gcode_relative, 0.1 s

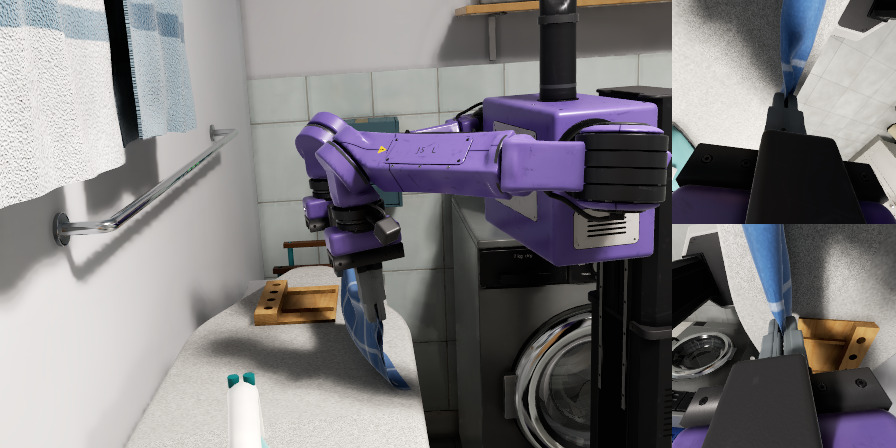R 447 59 249, -8 0 -100, 100 4 -8, 7. L 438 280 250, -10 0 -100, -99 -4 10, 2. Base. Camera 615 1266 612, -13 -96 -23, -99 15 -7

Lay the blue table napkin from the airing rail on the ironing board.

T1 G91 G1 X7.4 Y0.6 Z-5.6 A0.2 B0.7 C0.0 S5.9
T2 G91 G1 X7.5 Y0.2 Z-5.3 A-0.1 B1.3 C0.0 S4.8
